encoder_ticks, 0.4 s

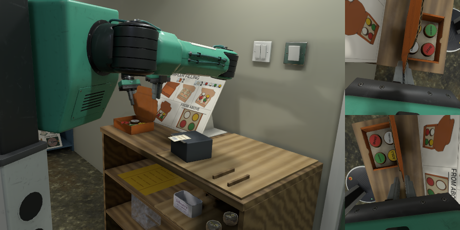R joints 83 22 -82 85 -97 87 0, 656 -40 972, 7 12 -99, 88 -47 0, 14. L joints 69 14 -53 45 -102 99 -94, 751 135 906, -21 -35 -91, -87 49 1, 2. Torso joints 638. Base. Camera -553 -598 1216, 90 35 -24, 37 -93 3
2990,2299,1116,3013,939,3034,2047,14,2838,2211,1441,2563,887,3171,978,2,638,0,0,2048

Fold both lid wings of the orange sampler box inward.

2966,2295,1105,3015,915,3008,2082,14,2838,2211,1441,2563,887,3171,978,5,638,0,0,2048
